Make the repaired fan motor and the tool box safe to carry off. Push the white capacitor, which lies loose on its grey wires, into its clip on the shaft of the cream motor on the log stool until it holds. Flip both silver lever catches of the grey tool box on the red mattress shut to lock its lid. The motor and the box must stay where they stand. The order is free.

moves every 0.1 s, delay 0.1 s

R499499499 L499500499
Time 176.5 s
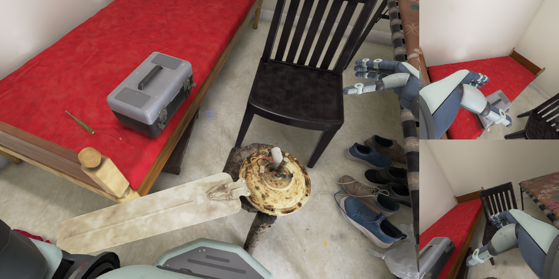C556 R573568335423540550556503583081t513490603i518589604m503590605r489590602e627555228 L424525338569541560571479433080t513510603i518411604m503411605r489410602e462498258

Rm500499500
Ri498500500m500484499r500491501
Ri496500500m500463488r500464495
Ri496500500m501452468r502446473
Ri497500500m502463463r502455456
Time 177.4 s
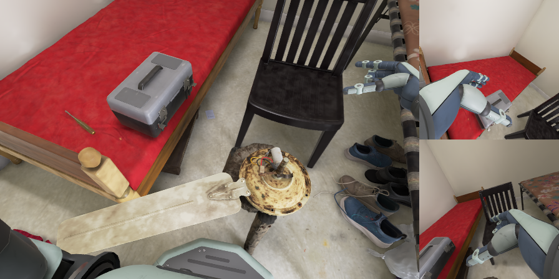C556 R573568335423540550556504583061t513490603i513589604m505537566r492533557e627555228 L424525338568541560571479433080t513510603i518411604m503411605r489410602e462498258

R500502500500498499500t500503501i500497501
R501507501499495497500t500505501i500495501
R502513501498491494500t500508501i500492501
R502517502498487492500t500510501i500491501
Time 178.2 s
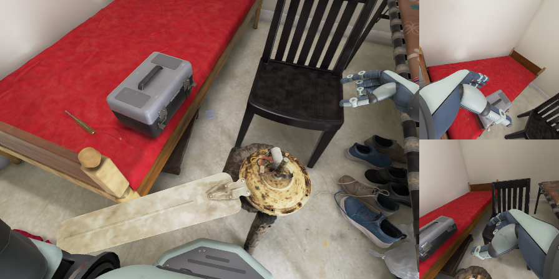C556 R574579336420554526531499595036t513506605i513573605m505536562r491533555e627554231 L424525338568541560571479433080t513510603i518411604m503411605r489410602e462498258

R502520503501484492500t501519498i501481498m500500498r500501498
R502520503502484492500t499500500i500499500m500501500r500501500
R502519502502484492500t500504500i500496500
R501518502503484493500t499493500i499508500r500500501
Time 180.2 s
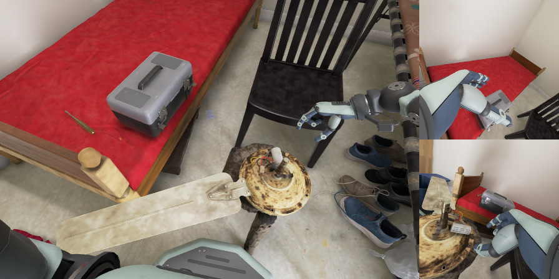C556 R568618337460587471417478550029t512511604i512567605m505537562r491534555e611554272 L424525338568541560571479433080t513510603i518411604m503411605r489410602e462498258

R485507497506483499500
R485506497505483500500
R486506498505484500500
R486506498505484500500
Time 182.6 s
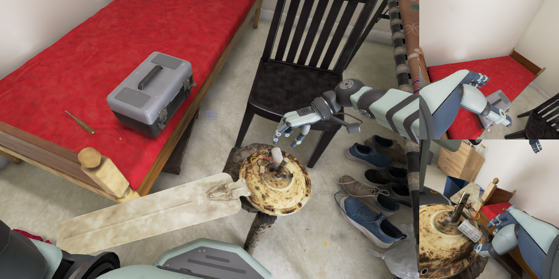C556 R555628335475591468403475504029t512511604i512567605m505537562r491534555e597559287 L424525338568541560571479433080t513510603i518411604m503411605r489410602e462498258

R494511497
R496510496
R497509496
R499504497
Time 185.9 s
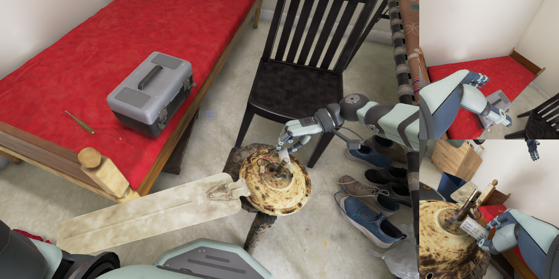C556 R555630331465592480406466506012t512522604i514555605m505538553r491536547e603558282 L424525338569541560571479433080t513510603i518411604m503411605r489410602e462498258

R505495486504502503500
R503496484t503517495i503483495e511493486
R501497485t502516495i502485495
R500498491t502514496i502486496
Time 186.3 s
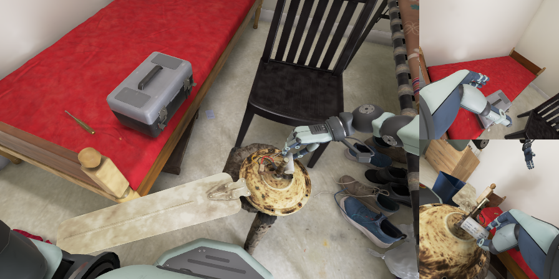C556 R557628326461591486408461507012t513522604i513555605m505538553r491536547e609555275 L424525338569541560571479433080t513510603i518411604m503411605r489410602e462498258

R500499496t501512497i502488496
Rt501511497i502489497
Rt501510497i502490497
R500500499500500501500t501510498
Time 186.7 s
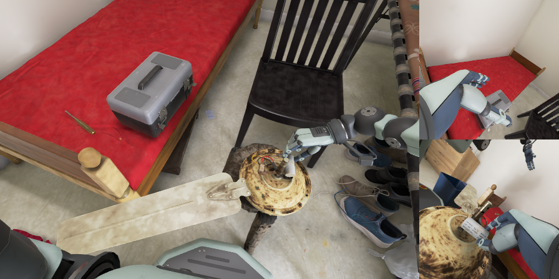C556 R557628323461591485408461507012t513522604i513555605m505538553r491536547e610554274 L424525338569541560571479433080t513510603i518411604m503411605r489410602e462498258

R499501494500502502500t501512497i501489497
R499503489500504502500t502516496i502485496
R499504490500504502500t501518495i502484495
R499505493i503483495
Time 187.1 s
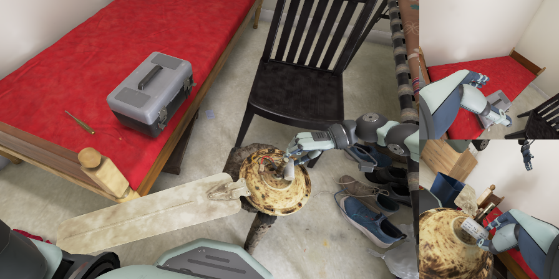C556 R557629321458590487409459510012t513522604i513555606m505538553r491536547e612554272 L424525338568541560571479433080t513510603i518411604m503411605r489410602e462498258

R499505495t501515496i502485495
R499504497t501513497i502487496
R499502497t501511498i501488497
R499501496t501510498i502490497
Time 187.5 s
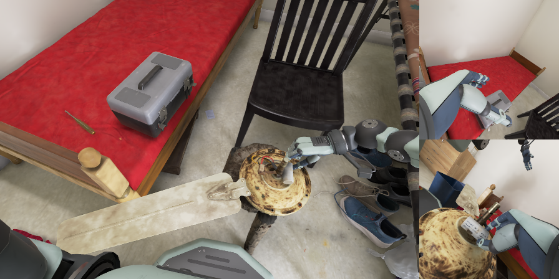C556 R557631319457589487410458511012t513522604i512555606m505538553r491536547e613555271 L424525338568541560571479433080t513510603i518411604m503411605r489410602e462498258

R499499495t500509498i501491498
R499499495t500507498i501493498r500500501
Rt500505499i501494499m500499502r500499502
Ri501495499m500499503
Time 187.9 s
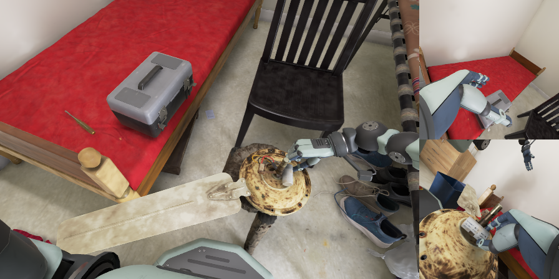C556 R556631318457589487410458511013t513521605i512555606m505538553r491536547e613554270 L424525338568541560571479433080t513510603i518411604m503411605r489410602e462498258

Rt500506499i501494499r500499502
Rt500507498i501493498
hold
R500500501
R500500503t500509498i501491498
Rt500514497i502486496m500500499r500500499
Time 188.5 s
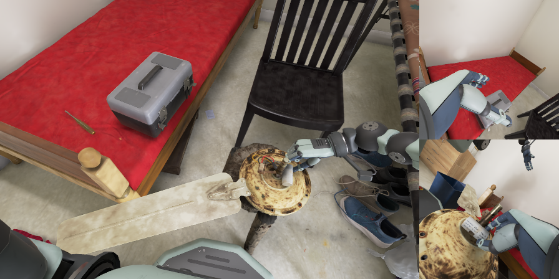C556 R556631318457589487410458511012t513521604i512555606m506537556r491535549e613554271 L424525338568541560571479433080t513510603i518411604m503411605r489410602e462498258

Rt501518495i503481494m500501498r500501499
Ri503482494r500501498
Rt501515496i503483495m500501498
Rt501512497i502487496
Rt500506499i501493499
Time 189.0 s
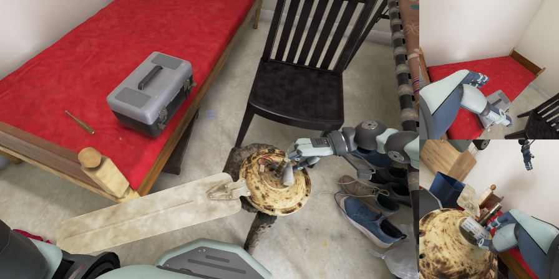C556 R556631319457589487410458511012t513522604i513555606m506538553r491536548e613555271 L424525338568541560571479433080t513510603i518411604m503411605r489410602e462498258

Rt500501500i499500500m500500501r500500501
Rt500499500
Ri500500499
Rt500499500i500500499
Rt500499500i500501500
Rt500495500i500505500
Rt500494500i500508500m500500502r500499503
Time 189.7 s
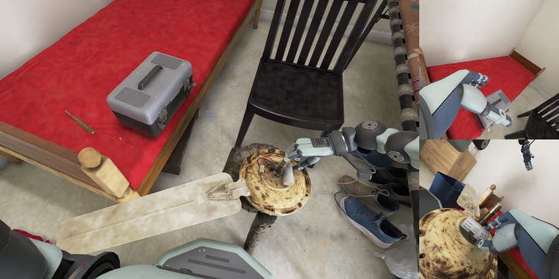C556 R556631319457589487410458511015t512520605i512557606m506538554r491536548e613555271 L424525338568541560571479433080t513510603i518411604m503411605r489410602e462498258

Ri500506500m500499506r500498505
Rt500498500i500502500m500499506r500498505
Rm500499506r500499504
hold
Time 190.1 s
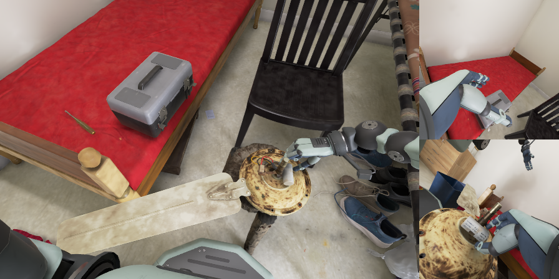C556 R556631319457589487410458511023t512515605i512564606m506537559r491534553e613555271 L424525338568541560571479433080t513510603i518411604m503411605r489410602e462498258

hold
Rr500500501
R500496503
R501491508
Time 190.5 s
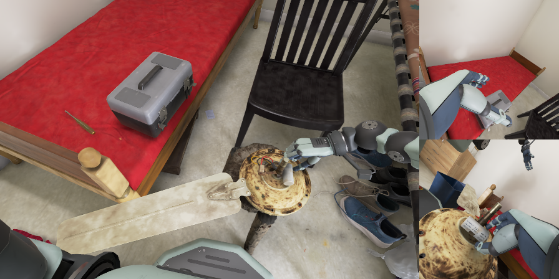C556 R557631319457589487410458511023t512515605i512563606m506536562r491534555e613555271 L424525338568541560571479433080t513510603i518411604m503411605r489410602e462498258

R501485511
R501479510
R502470508
R503460508
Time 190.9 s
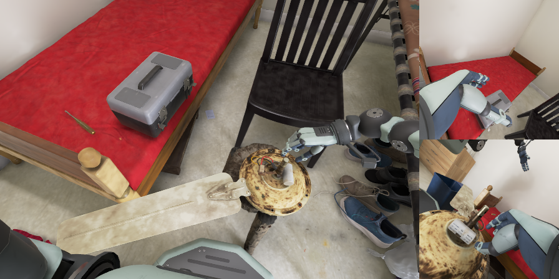C556 R557625323457589487410458511023t512515605i512563606m506537562r491534555e612553271 L424525338568541560571479433080t513510603i518411604m503411605r489410602e462498258

R509454506500501499500
R519454503499500497500
R527457500499500495500
R532460499499500495500
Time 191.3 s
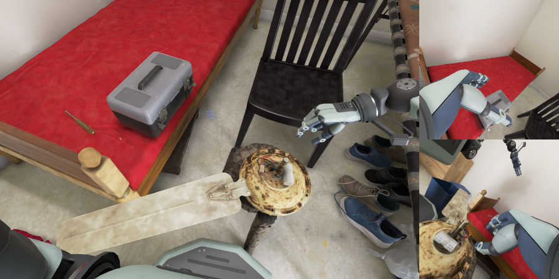C556 R562607325459590487409460512023t512515605i512563606m506537562r491534555e613545266 L424525338569541560571479433080t513510603i518411604m503411605r489410602e462498258

R534462498499500495500
R534464498499500495500
R528470497499500495500
R521478498500500496500
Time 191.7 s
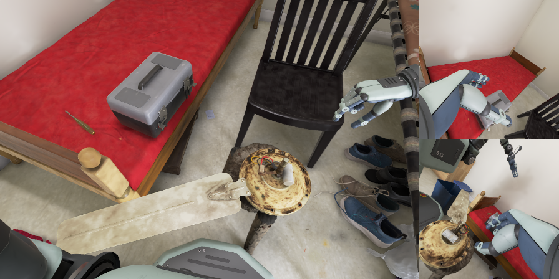C556 R577590325466593486406468512023t512515605i512563606m506537562r491534555e613539260 L424525338568541560571479433080t513510603i518411604m503411605r489410602e462498258

R512486499
R505494499500499499500
hold
hold
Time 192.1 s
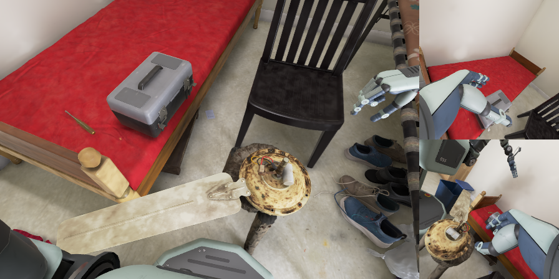C556 R583584325470594485405471512023t512515605i512563606m506537562r491534555e613537259 L424525338568541560571479433080t513510603i518411604m503411605r489410602e462498258

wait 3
Li499500500m500506500r500501500
Li498500500m500528495r500517501
Li496500500m501547477r501544490
Li496500500m502544463r502554465
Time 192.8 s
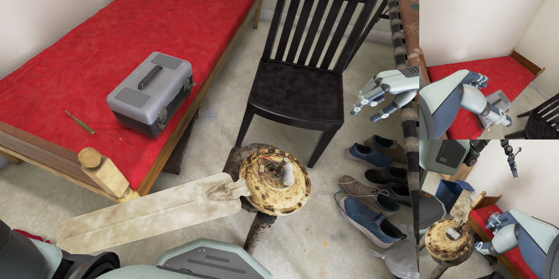C556 R583584325470594485405472512023t512515605i512563606m506537562r491534555e613537259 L424525338568541560571479433078t513510603i516411604m503427604r489419603e462498258

Lm502526466r502539456
Lm502508480
Lm500502493
Lm500501495r500500495
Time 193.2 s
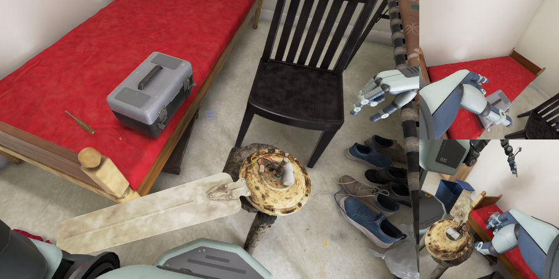C556 R583584325470594485405472512023t512515605i512563606m506537562r491534555e613537259 L424525338568541560571479433060t513511603i513412604m505463567r492467560e462498258

L500501501t500499501i500502501m500500496r500499496
L503508508501502502500t500496501i500504501
L506516518501504505500t500494501i500505501
R499499500 L510524528501506508500t500491501i500507500
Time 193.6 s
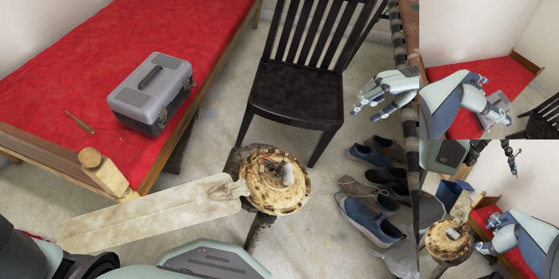C556 R583584325470594486405471512023t512515605i512563606m506537562r491534555e613537259 L425527341569543559570482431057t513509604i513415605m505463562r492466556e462499260

L512527532501507509500t500489501i500508500
L508518521501504506500i500505500e500504515
Li500505500e496498497
L500501500501500501500t500502499i500505500e493496490
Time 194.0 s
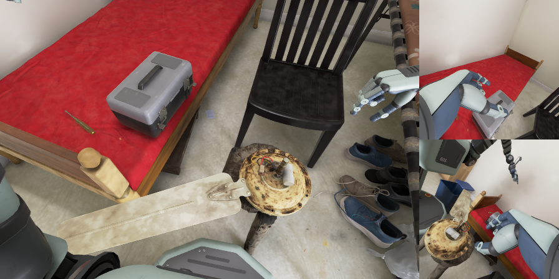C556 R583584325470594485405472512023t512515605i512563606m506537562r491534555e613537258 L429537351568549554566489426041t513497606i513423605m505463562r492466556e462501268

L506512513501503504500t500505499i500501500
L515528529501507509500t500501499i500502500
L520537536502508512500t500496499i500505500
L521538533503508513500t500491500i500508500
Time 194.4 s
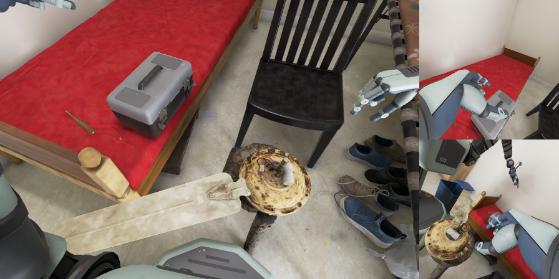C556 R583584325470594485405472512023t512515605i512563606m506537562r491534555e613537259 L434545360567555550562496422041t513499605i513427605m505463562r492466556e461501271

L523537528503508513500t500489500i500505500
L525538526503508513500t500490500i500505500
L527539524503508514500i500509499
L528540522504508515500t501479496i502525494m500500498r500500498e515519520
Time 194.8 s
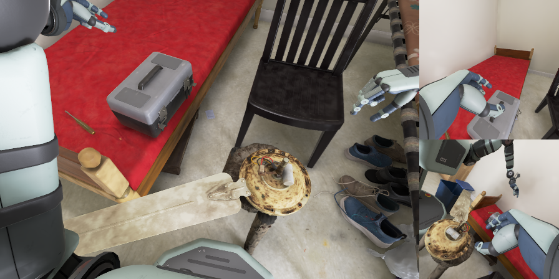C556 R583584325470594485405472512023t512515605i512563606m506537562r491534555e613537259 L443560371561565545552510415028t513489605i513433605m505463562r492466556e466509284

L529540519504508516500t500501500i500501500m500501500r501500500e509513513
L530538516504508516500t499502500i499494501m500500501r500500501e505509510
L530536512504508516500t499508501m500500501r500500501e504508509
L529535509504508516500e504508508
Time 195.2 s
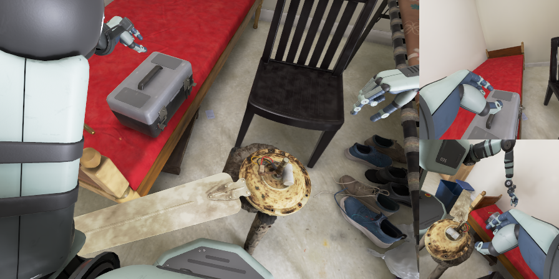C556 R583584325470594486405472512023t512515605i512563606m506537562r491534555e613537258 L457580381548577541534527410019t513484604i513439605m505464562r492466556e471515290

L528533507503508517500e505509508
L526531505503507517500e508510507
L525528502503507517500e509510506
L524528500503507517500e509510506
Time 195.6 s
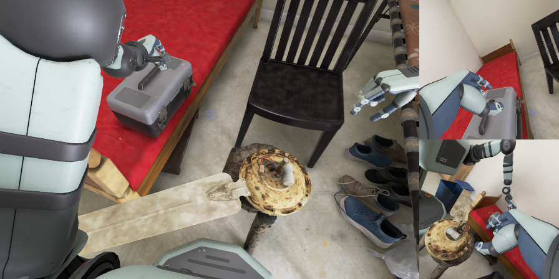C556 R583584325470594485405471512023t512515605i512563606m506537562r491534555e613537258 L467593384533585540518537409022t512485604i513437605m505463562r492466556e473518293

L521526498503506517500e509510506
L519525497502506518500e509510505
L517523495501506518500e507510505
L516522494501506518500e506509505
